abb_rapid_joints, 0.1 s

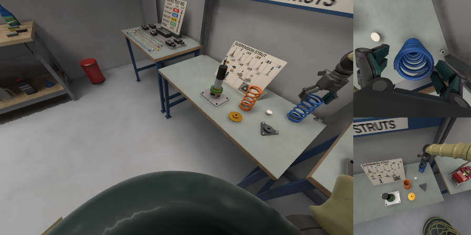R joints 139 34 -22 77 -11 -52 -22, 711 -743 164, -1 -1 -100, -17 -99 1, 106. Torso joints 537. Base. Camera 127 4 660, 63 4 -77, 6 -100 0
MoveAbsJ [138.7,33.6,-21.9,77.4,-10.8,-52.3,-22.2], vmax, fine, tool0;
g_MoveTo 105.8;
Set_torso [536.8];
Set_base [0.0,0.0,0.0];

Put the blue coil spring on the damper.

MoveAbsJ [138.1,33.8,-21.8,78.0,-10.4,-50.7,-21.4], vmax, fine, tool0;
